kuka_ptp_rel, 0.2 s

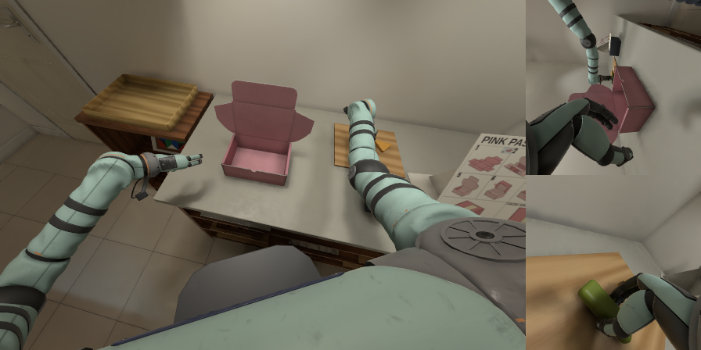R joints 46 24 35 46 -9 -94 99, 518 -583 824, 1 0 -100, -13 -99 0, 29, tips 13 18 104, 17 59 105, 3 60 105. L joints 27 43 -27 109 88 -54 -59, 492 116 932, 63 -24 -74, 13 97 -20, 41, tips 13 -13 105, 18 -66 105, 3 -67 105. Torso joints 283. Base. Head -14 53. Camera 107 -19 1397, 51 -15 -85, -25 -97 2

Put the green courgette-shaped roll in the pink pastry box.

R: GRIP(11.3)
R: SET_thumb({thumb_x -0.1, thumb_y 1.8, thumb_z -0.3})
L: GRIP(41.8)
